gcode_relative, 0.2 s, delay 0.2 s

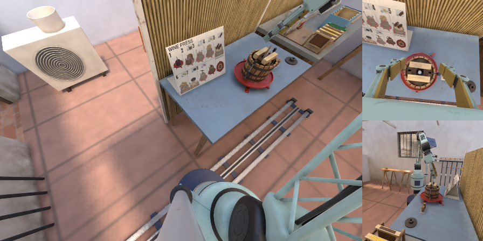R 921 169 1061, 16 36 -92, 92 -40 1, 122. Base. Head 31 64. Camera 32 242 1445, 38 23 -90, 51 -86 0

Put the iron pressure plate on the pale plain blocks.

M100 (base) 42.0 -18.0 0.0
